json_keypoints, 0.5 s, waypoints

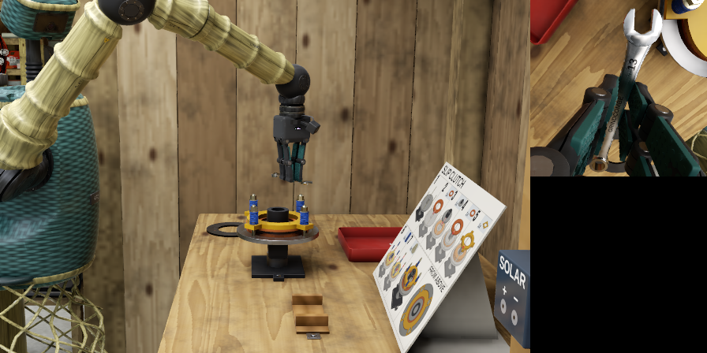R 719 1 194, 0 0 -100, -80 -59 0, 13. Base. Camera 880 -1688 512, -13 97 -19, 99 14 1
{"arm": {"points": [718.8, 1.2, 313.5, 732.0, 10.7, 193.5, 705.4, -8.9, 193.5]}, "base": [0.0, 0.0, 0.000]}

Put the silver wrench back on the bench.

{"arm": {"points": [730.2, 53.2, 273.3, 728.9, 62.2, 153.3, 731.3, 42.3, 153.4]}}
